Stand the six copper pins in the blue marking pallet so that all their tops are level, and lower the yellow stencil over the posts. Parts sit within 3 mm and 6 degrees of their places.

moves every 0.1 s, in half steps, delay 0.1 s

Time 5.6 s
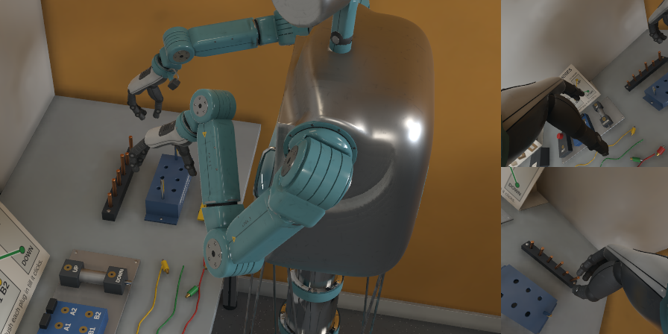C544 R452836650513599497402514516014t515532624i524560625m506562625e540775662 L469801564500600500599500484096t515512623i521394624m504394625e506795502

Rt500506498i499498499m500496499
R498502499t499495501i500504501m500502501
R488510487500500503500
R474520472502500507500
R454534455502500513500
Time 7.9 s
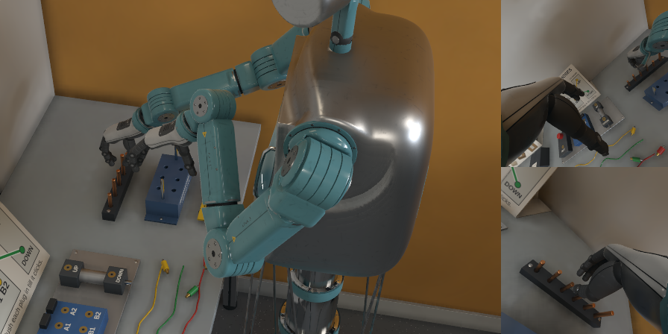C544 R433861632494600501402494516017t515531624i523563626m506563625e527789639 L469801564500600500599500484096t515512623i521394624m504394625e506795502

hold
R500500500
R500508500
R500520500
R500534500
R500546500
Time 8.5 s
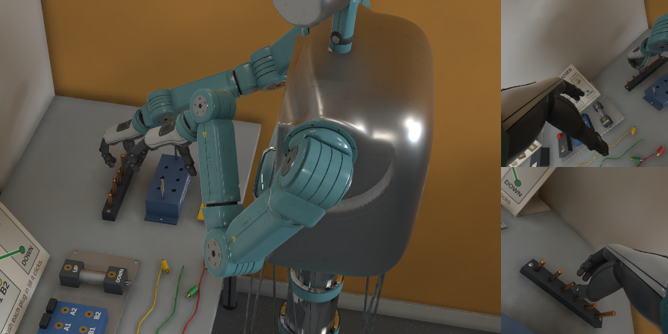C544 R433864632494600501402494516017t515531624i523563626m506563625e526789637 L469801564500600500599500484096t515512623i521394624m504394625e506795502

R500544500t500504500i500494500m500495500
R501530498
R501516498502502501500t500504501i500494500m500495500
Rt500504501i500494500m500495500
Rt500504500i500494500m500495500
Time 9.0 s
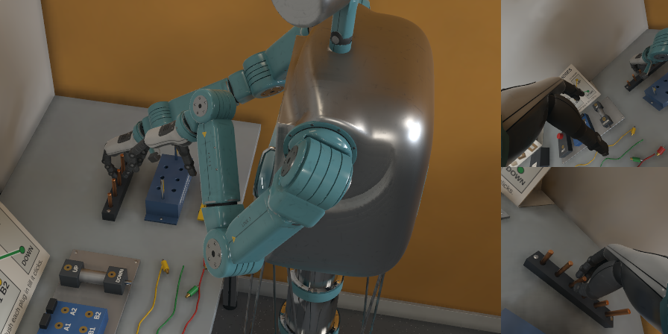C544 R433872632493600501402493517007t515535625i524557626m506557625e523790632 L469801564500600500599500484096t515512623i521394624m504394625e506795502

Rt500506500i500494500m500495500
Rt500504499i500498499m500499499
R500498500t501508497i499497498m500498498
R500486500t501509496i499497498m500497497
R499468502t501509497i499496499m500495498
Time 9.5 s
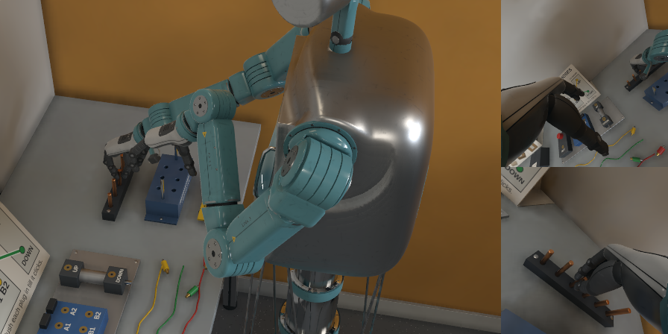C544 R433872632493600502402493517001t515538625i524553626m506555625e524790633 L469801564500600500599500484096t515512623i521394624m504394625e506795502

R502446501i499495499e521492540
R507430504e529488549
R528428511
R552436519
R577462528
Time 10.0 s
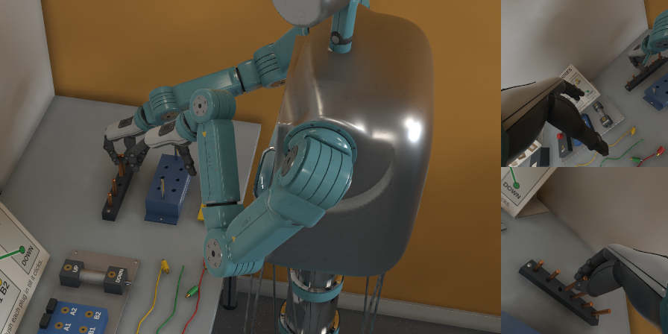C544 R437856634493600502402493517000t515538624i524552626m507555626e534788645 L469801564500600500599500484096t515512623i521394624m504394625e506795502

R589486532
R593500534
R587506531
R565516523
R539526513
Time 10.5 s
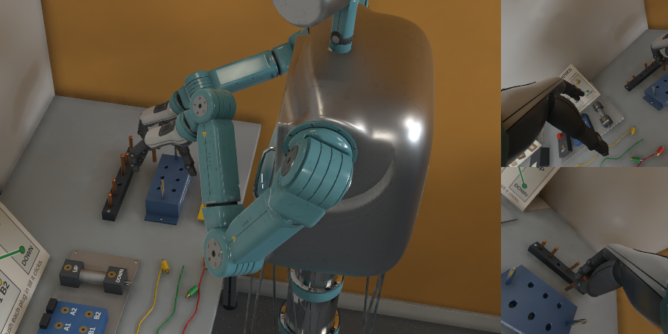C544 R459854641493600502402493517000t515538624i524552626m507555626e554784656 L469801564500600500599500484096t515512623i521394624m504394625e506795502

R516524506
R506516502
R502508501
hold
hold
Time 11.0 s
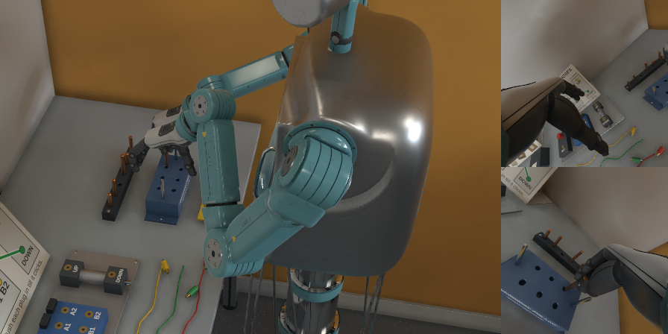C544 R463858642493600502402493517000t515538624i524552626m507555626e556785655 L469801564500600500599500484096t515512623i521394624m504394625e506795502

hold
R498504499499500502500
R498508499
R498512499500500503500
R498514499
R501524498
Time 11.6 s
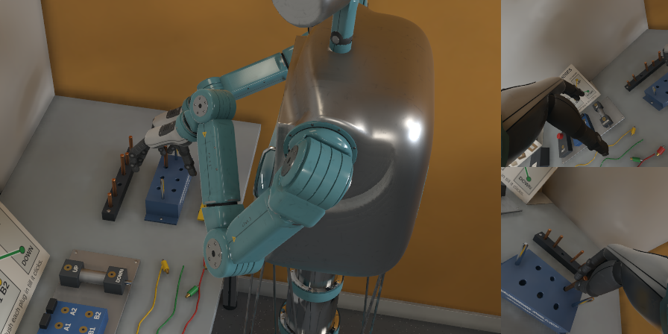C544 R462860642492600501402492517000t515538624i524552626m507555626e555786653 L469801564500600500599500484096t515512623i521394624m504394625e506795502

R502532501
R500532500
R500526500t501506498i499497498m500496498
R500516500t500502500i500499500m500499500
R500508500t500499500i500501500m500501500
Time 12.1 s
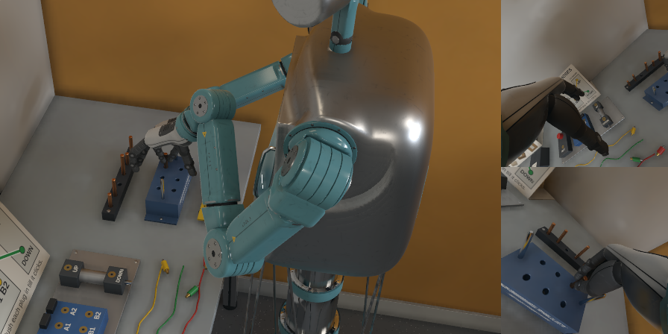C544 R462867642492600501402492517001t515538624i524552626m507555625e554789650 L469801564500600500599500484096t515512623i521394624m504394625e506795502

Rt500499500i500501500m500502500
Rt500498500i500502500m500502500
Rt500498500i500503500m500503500
Rt500495500i501508500m500506500
Rt500495500i499509500m500506500
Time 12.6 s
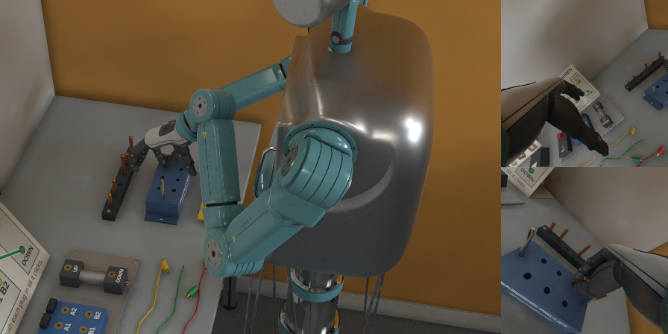C544 R462867642492600501402492517007t515535625i524555626m507558626e554789650 L469801564500600500599500484096t515512623i521394624m504394625e506795502

Rt500497500
Ri499503500
R500494500
R500478500
R495460503
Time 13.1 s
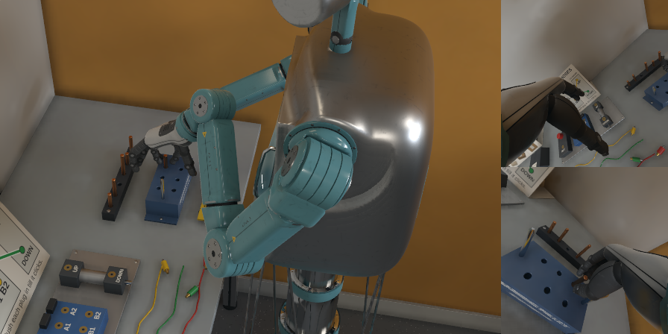C544 R462867642492600501402492517017t515531625i524563626m507563626e555788651 L469801564500600500599500484096t515512623i521394624m504394625e506795502

R485440511
R468438525
R443462543498500499500
R427488556
R421498563
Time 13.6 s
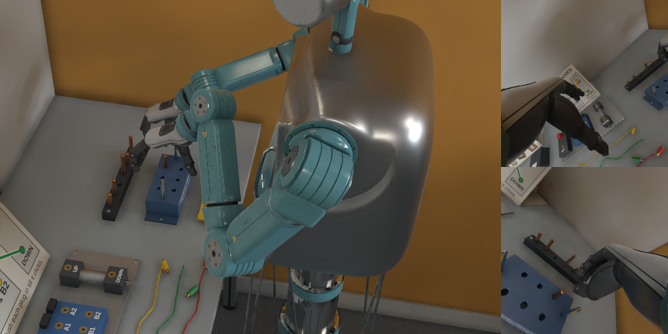C544 R454855649492600501402492517017t515531625i524563626m507563626e546782656 L469801564500600500599500484096t515512623i521394624m504394625e506795502

R426502557501498498500
R441510546
R458514533500500500500
R479516518
R491512508
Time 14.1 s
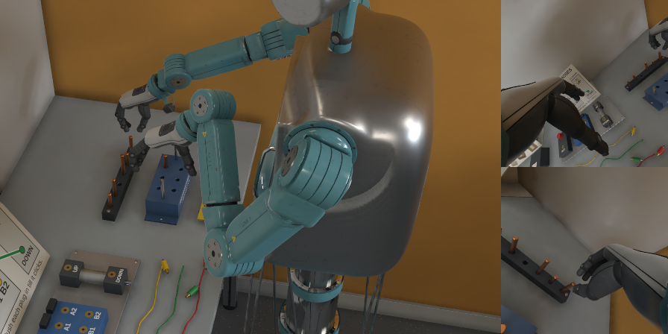C544 R438857661493600501402493516017t515531625i524563626m507563626e530779654 L469801564500600500599500484096t515512623i521394624m504394625e506795502

hold
hold
hold
R502514501
R500530500
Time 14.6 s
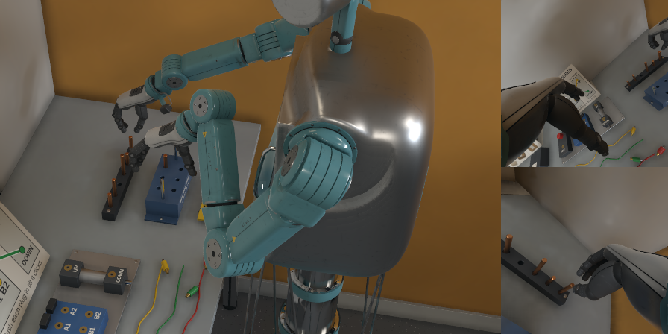C544 R438858662493600501402493516017t515531625i524563626m507563626e529780653 L469801564500600500599500484096t515512623i521394624m504394625e506795502

R500542497
R500546497t500505500i500496500m500496500
R500538500t500507500i500493500m500494500
R500524503m500494500
Rt500506499i500493499m500494499
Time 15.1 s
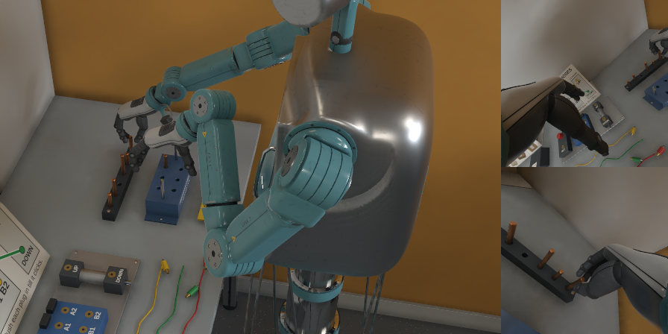C544 R438868661493600501402493516008t515536625i524558626m507559626e523781646 L469801564500600500599500484096t515512623i521394624m504394625e506795502

R500504500t500506499i500493499m500494499
Rt500502499i500498499m500499499
Rt501505498i499498499m499498499
Rt501509497i499498499m499497498
Rt501508498
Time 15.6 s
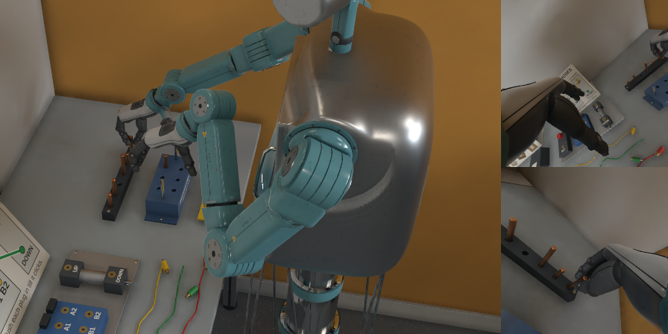C544 R438869662493600501402493516002t515538624i524555625m506556625e522781646 L469801564500600500599500484096t515512623i521394624m504394625e506795502

R500498500
R500482500i499496498
R500464500
R501438498
R508422491e546480551
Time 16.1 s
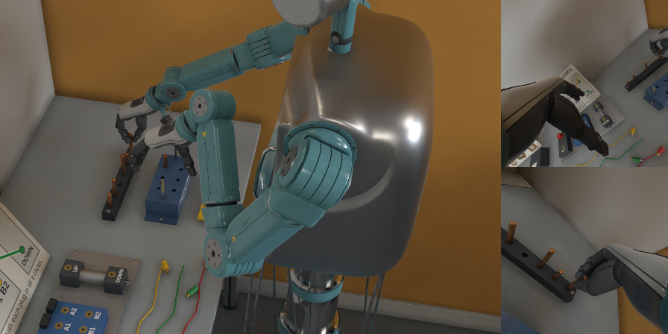C544 R438864661493600501402493516001t515540624i524555625m506556625e528781651 L469801564500600500599500484096t515512623i521394624m504394625e506795502

R525426469e557484547
R544444443e566496534
R559468427
R567488418
R568500413
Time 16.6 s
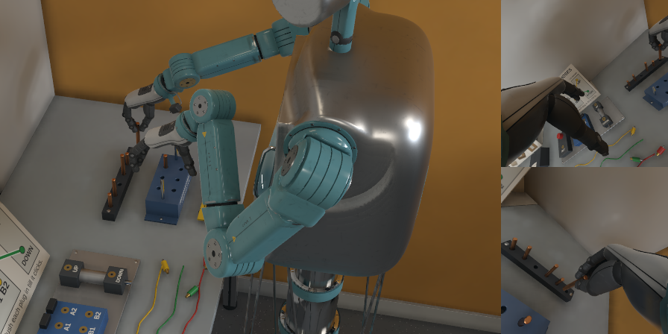C544 R448850649493600501402492517001t515540624i524555625m506556625e545780658 L469801564500600500599500484096t515512623i521394624m504394625e506795502

R564504418
R548514436
R533526457
R516526479
R507518492
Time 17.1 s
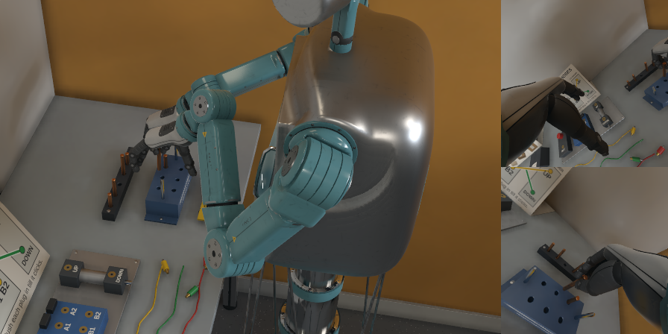C544 R461853633493600501402493517001t515540624i524555625m506556625e553786654 L469801564500600500599500484096t515512623i521394624m504394625e506795502

hold
hold
R500502500
hold
hold
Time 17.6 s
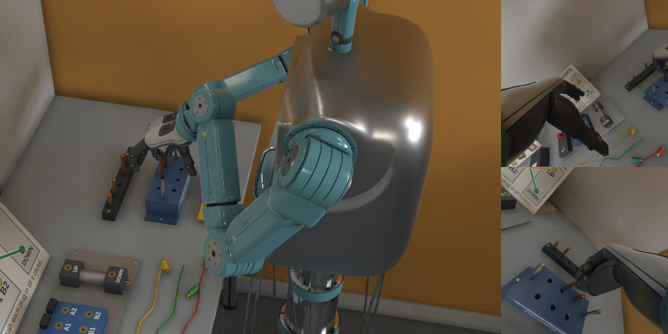C544 R461855632493600501402493516001t515540624i524555625m506556625e553786653 L469801564500600500599500484096t515512623i521394624m504394625e506795502

R500504500501500496500
R500508500502500494500
R498510499
R498512499
R501518498
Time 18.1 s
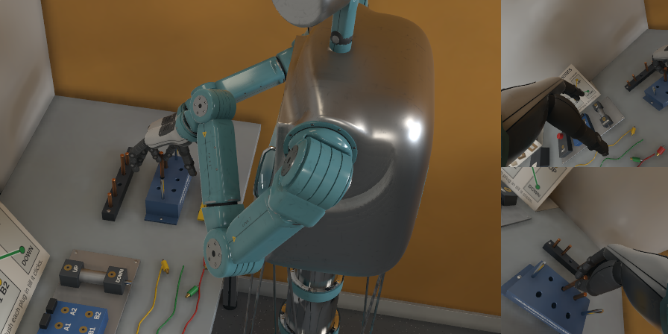C544 R461857632495600502401495516001t515540624i524555625m506556625e552787652 L469801564500600500599500484096t515512623i521394624m504394625e506795502

R503526500
R500534500
R500540500
R500534500
R501526498
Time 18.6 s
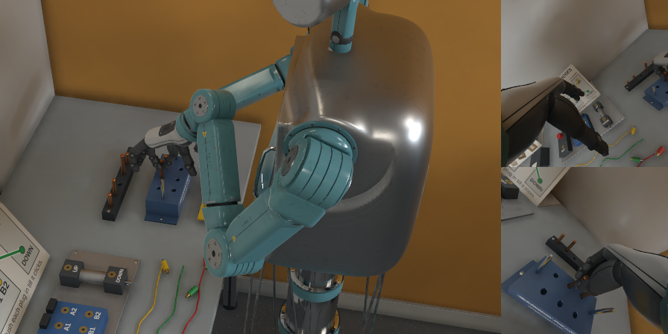C544 R461865632496600502401495516001t515540624i524555625m506556625e551790648 L469801564500600500599500484096t515512623i521394624m504394625e506795502

R500514500t501502498i499499499m500499499
Rt500496500i500504500m500504500
R500502500t500492500i500507500m500507500
R500502500t500492501i500507501m500507501
hold
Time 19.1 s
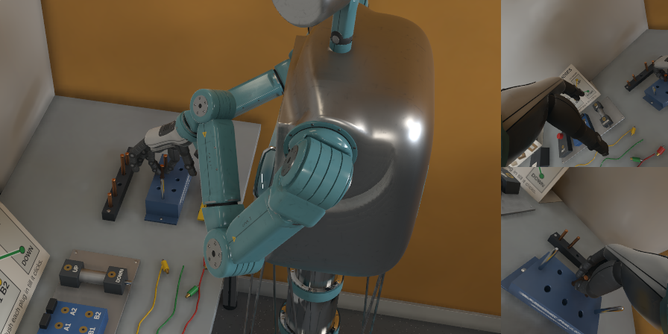C544 R461868632495600502401495516011t515534624i524560625m506560625e551790647 L469801564500600500599500484096t515512623i521394624m504394625e506795502

Ri500502500
hold
R500488500
R500468500
R488448492
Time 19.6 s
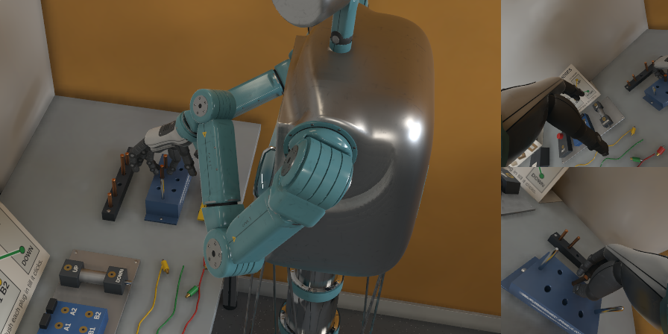C544 R461866632495600502401495516017t515531625i524563625m506563626e551790649 L469801564500600500599500484096t515512623i521394624m504394625e506795502

R467436479e477488514
R441446461
R419472447499500502500
R405494438
R402502436
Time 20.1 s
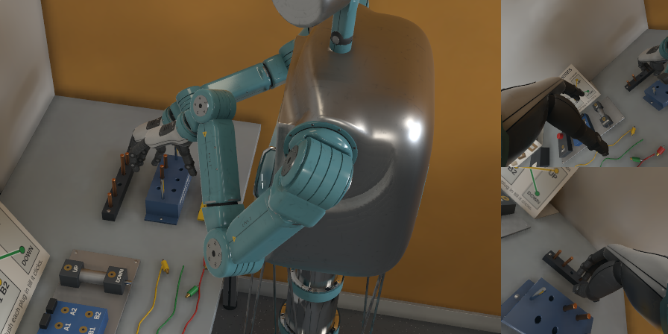C544 R447855624495600501402495517017t515531625i524563625m506563626e538791643 L469801564500600500599500484096t515512623i521394624m504394625e506795502

R414512443500500503500
R435532456
R461542474
R484534488
R497520497
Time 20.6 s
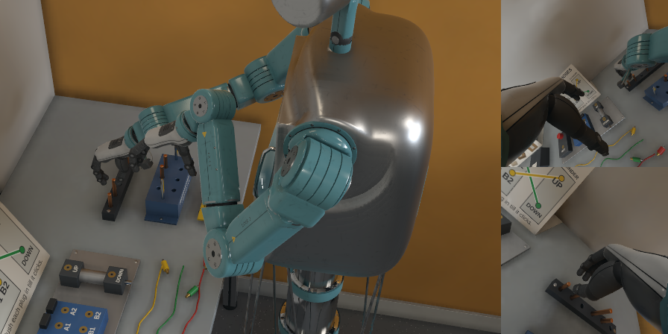C544 R430861612494600501402494516018t515531625i524563625m506563626e523791628 L469801564500600500599500484096t515512623i521394624m504394625e506795502

hold
hold
hold
R500514503
R500530503
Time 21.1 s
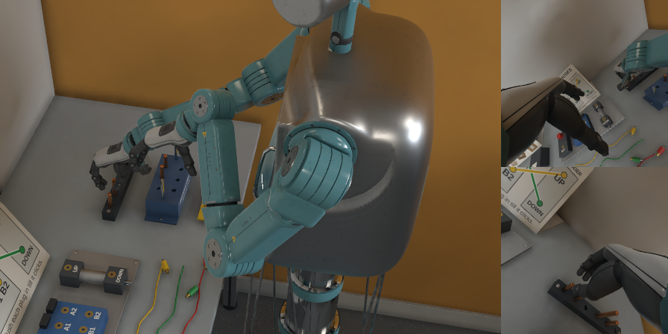C544 R430863612494600501402493516018t515531625i524563625m506563626e522792627 L469801564500600500599500484096t515512623i521394624m504394625e506795502

R500542500
R500546497t500504500i500498500m500496500
R498538499t500506500i500495500m500494500
R500524500t500506499m500494499
R500510500499500502500t500506500i500495500m500494500
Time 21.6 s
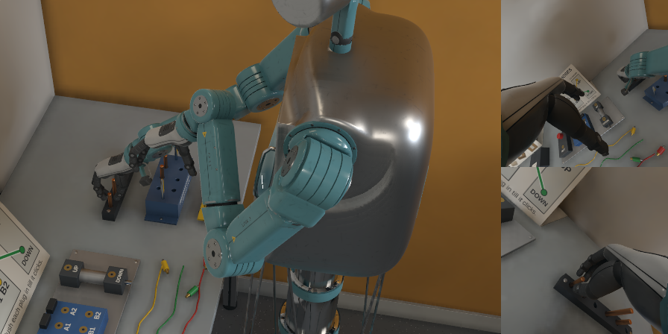C544 R430873612494600501402494516010t515535625i524560625m506559626e519791621 L469801564500600500599500484096t515512623i521394624m504394625e506795502

Rt500505500i500495500m500495500
R502500501i500495500m500495500
Rt500502499i499499499m500499499
Rt500506498i499498499m500498498
R500492500t501509497i499498499m500497498
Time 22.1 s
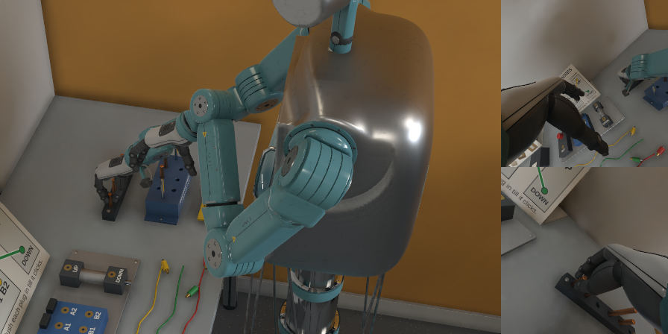C544 R430874612493600501402493516002t515538625i524556625m506554626e519792621 L469801564500600500599500484096t515512623i521394624m504394625e506795502

R500476500i499497499
R500456500t501507498i499495499
R500438500e518496540
R516428506e529498552
R541430514e549500562
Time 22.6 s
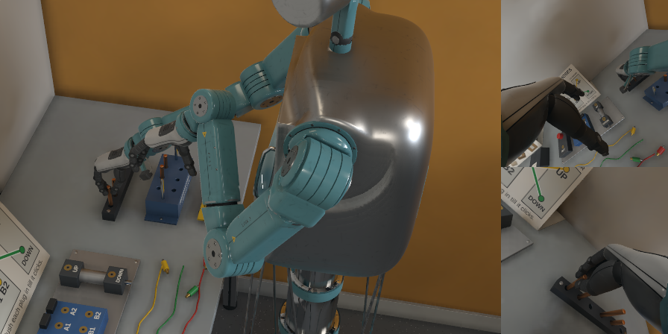C544 R430863613493600501402493516001t515540624i524556626m506554625e524792630 L469801564500600500599500484096t515512623i521394624m504394625e506795502

R567450524e567502564
R583474530e578500560
R591494532e583498554
R593502534e581494550
R578512529
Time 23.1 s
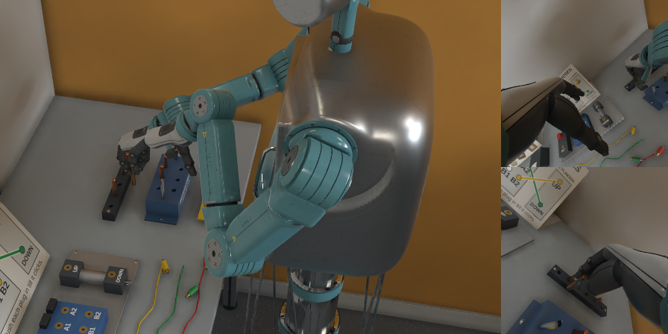C544 R449854619493600501402493516001t515539624i524556626m506554625e545791645 L469801564500600500599500484096t515512623i521394624m504394625e506795502

R552524519
R526526510
R510520504
R502512501
R500504500
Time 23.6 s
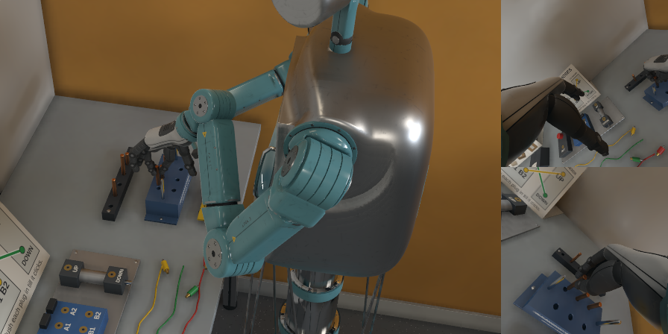C544 R459859623493600501402493516001t515539624i524556626m506554625e551791646 L469801564500600500599500484096t515512623i521394624m504394625e506795502

hold
hold
hold
R500502500496500502500
R500504503492500503500
R502506504492500503500
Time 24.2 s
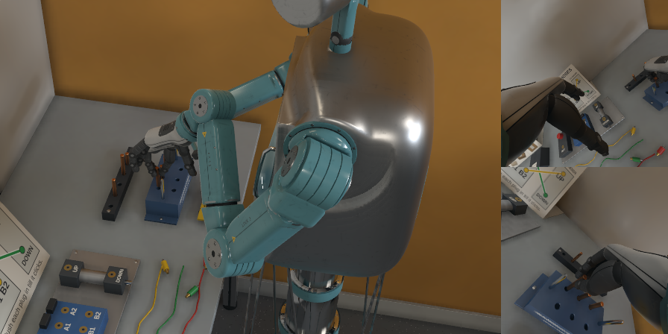C544 R459860623492600498402492517001t515539624i524556626m506554625e551791647 L469801564500600500599500484096t515512623i521394624m504394625e506795502

R502506501
R500508500499500502500
R498512499
R500518500
R501526498
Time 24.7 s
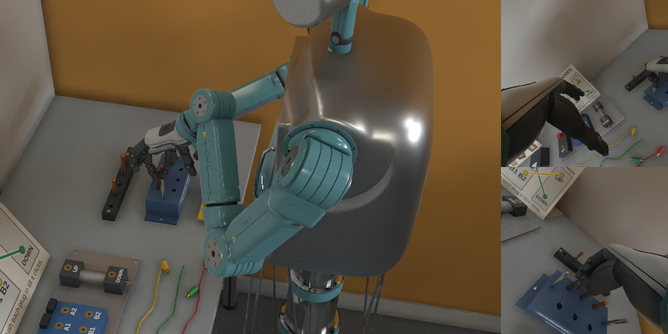C544 R459863623491599496402491517001t515539624i524556626m506554625e552792646 L469801564500600500599500484096t515512623i521394624m504394625e506795502

R501526498
R500522500t500505498i499496498m500498499
R500514500t500502500i500499500m500499500
R500506500t500499500i500501500m500501500
Rt500499500i500502500m500502500
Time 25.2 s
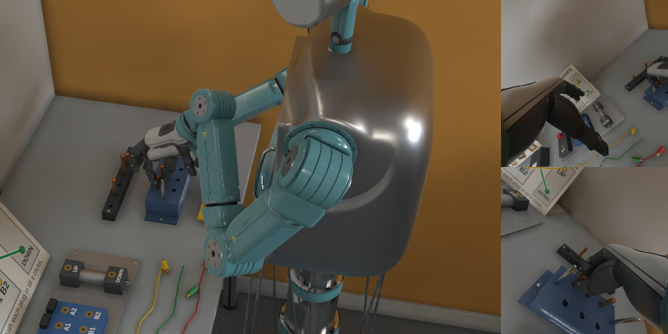C544 R459867623491599496402491517003t515538625i524557626m506555625e551793644 L469801564500600500599500484096t515512623i521394624m504394625e506795502

Rt500498500i500502500m500502500
R500502500t500498500i500503500m500503500
Rt500495500i500505500m500506500
Rt500494500m500507500
Rm500505500
hold
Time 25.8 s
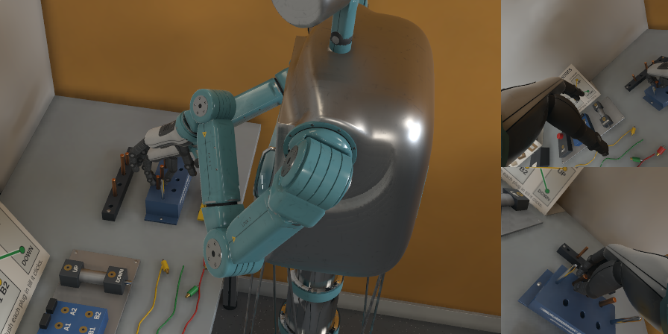C544 R459868623491599496402491517015t515533625i524563626m506562625e551793643 L469801564500600500599500484096t515512623i521394624m504394625e506795502

R500494500
R500480500
R497460503
R489438509i500499499
R473432522501500498500
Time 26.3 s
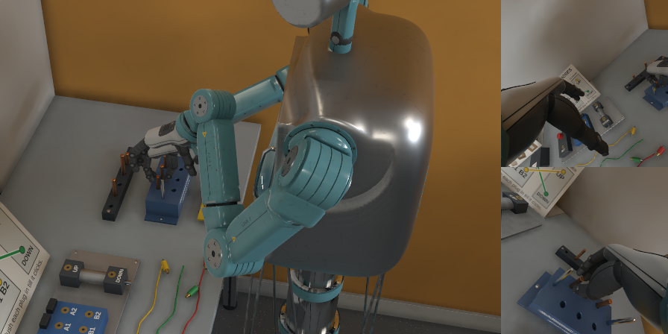C544 R459862623491599496402491517017t515531625i524563626m506563625e552791647 L469801564500600500599500484096t515512623i521394624m504394625e506795502

R447456539504500498500
R427482553504500498500
R419496559503500497500e425478506
R422500559504500498500e425476501
R435506550504500498500
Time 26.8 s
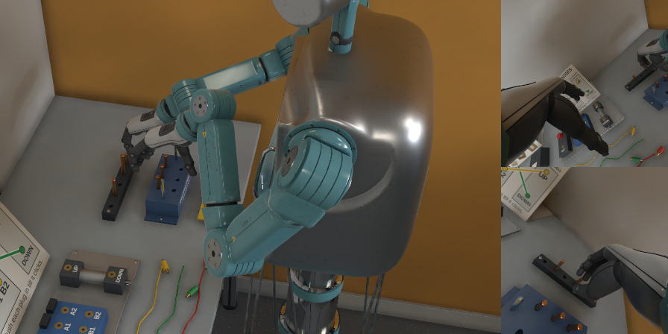C544 R443854635492600499402493517017t515531625i524562625m506563625e536785650 L469801564500600500599500484096t515512623i521394624m504394625e506795502

R454512534
R476514519503500500500
R489512509
hold
hold
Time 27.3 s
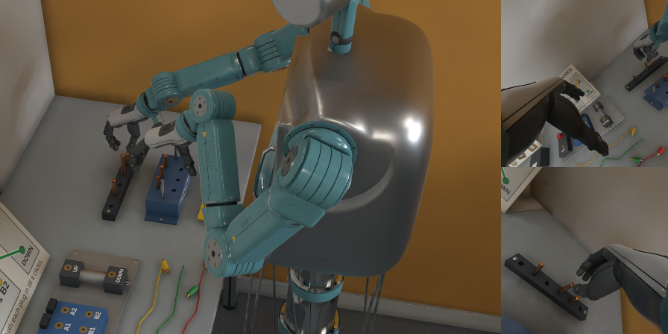C544 R435857642493600501402493516017t515531625i524562625m506563625e529784648 L469801564500600500599500484096t515512623i521394624m504394625e506795502

hold
R501514498
R500530500
R498542499
R498546499t500504499i500498500m500497500
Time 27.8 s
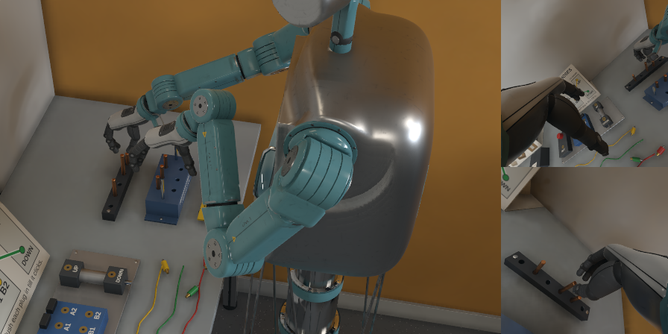C544 R435861642493600501402493516017t515531625i524562625m506563625e527785645 L469801564500600500599500484096t515512623i521394624m504394625e506795502

R501538498t500506499i500496500m500495500
R503524500t500505500m500495500
R500510500t500504500i500496500m500495500
R500504500t500503500i500496500m500495500
Rt500504500i500496500m500495500
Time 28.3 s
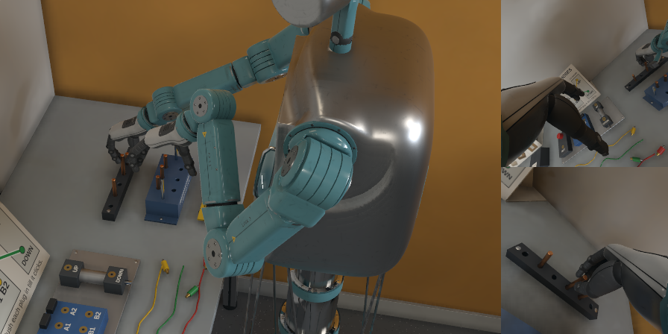C544 R435868642493600501402493516005t515537624i524558625m506557625e525786641 L469801564500600500599500484096t515512623i521394624m504394625e506795502

Rt500501500i499495500m500495500
Rt500502499i499499499m500499499
R500492500t501506498i499498499m500498498
R500474500t501508497
R500450500i499497499
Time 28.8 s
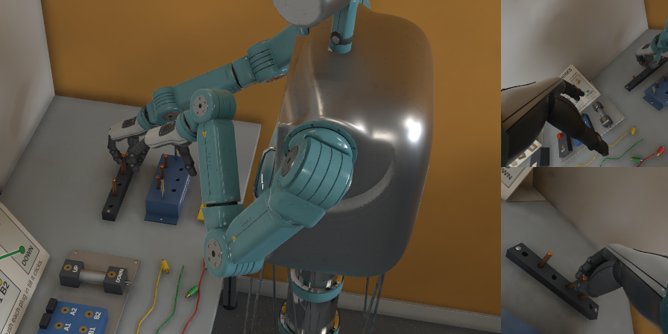C544 R435867642493600501402493516002t515538624i524556625m506554625e526786643 L469801564500600500599500484096t515512623i521394624m504394625e506795502

R503428500m500497499
R514412499i499496499
R534406501
R562422499
R586448499e576472559
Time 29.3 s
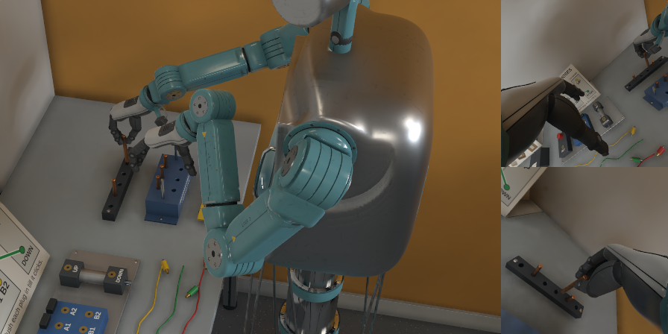C544 R439846642493600502402492516001t516539624i524556626m506553625e538781655 L469801564500600500599500484096t515512623i521394624m504394625e506795502

R603474497e584470553
R609490497
R605508496
R595530498
R568546498
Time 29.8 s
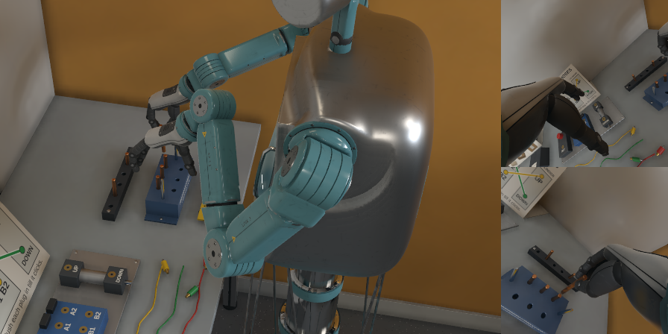C544 R466842641493600501402493516001t516539624i524556626m506553625e559775665 L469801564500600500599500484096t515512623i521394624m504394625e506795502

R533556499
R508550499
R500532500
R500514500t499506498m500498499
hold
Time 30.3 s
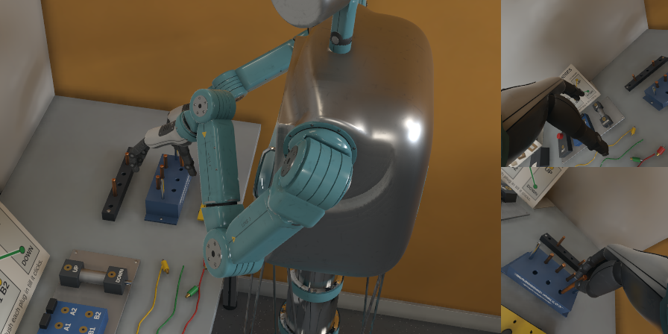C544 R472853641493600501402493516001t516539624i524556626m507553625e562778661 L469801564500600500599500484096t515512623i521394624m504394625e506795502

hold
R500500500
hold
hold
R502502501498500506500
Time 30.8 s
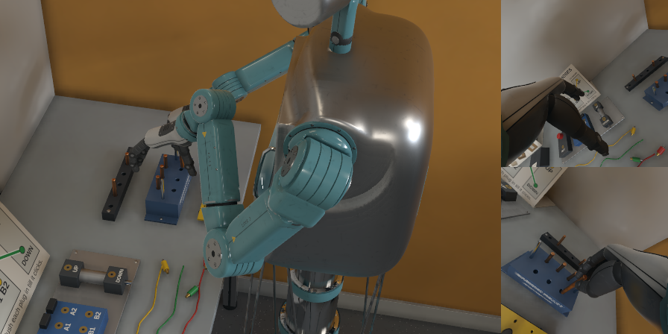C544 R472853641493600501402493516001t515539624i524556626m507554625e562778661 L469801564500600500599500484096t515512623i521394624m504394625e506795502

R502506501495500509500
R503508503495500509500
R502506501
R500508500
R498510499
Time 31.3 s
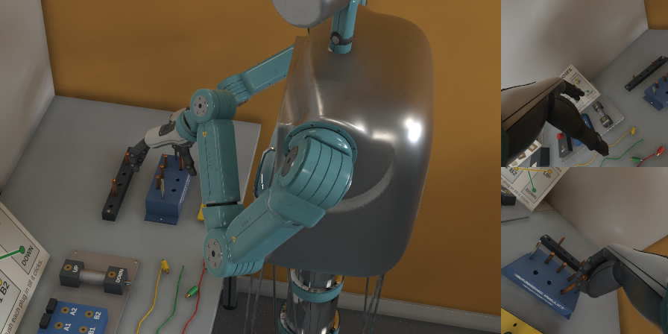C544 R473855641488599498402488517001t515539624i524556626m507554625e564779660 L469801564500600500599500484096t515512623i521394624m504394625e506795502

R500520500
R500532500
R500540500
R500544500t500505499i499496498
R500538500
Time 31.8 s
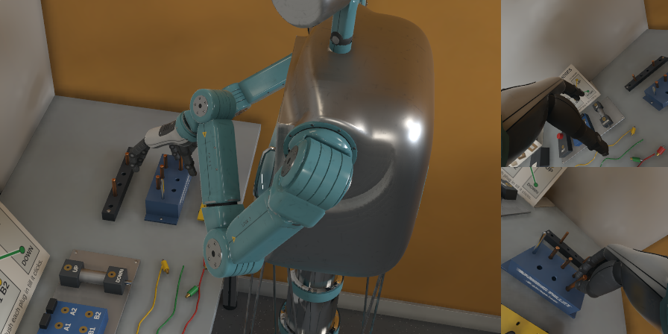C544 R472864641488599498402488517001t515538624i524556625m507554625e563784656 L469801564500600500599500484096t515512623i521394624m504394625e506795502

R501528498t500504499i499497499
R500516500t500502499i500499500m500499500
Rt500500499i500501500m500501500
Rt500499500i500502500m500502500
Rt500498500i500502500m500503500
R502502501t500497500i500503500m500503500
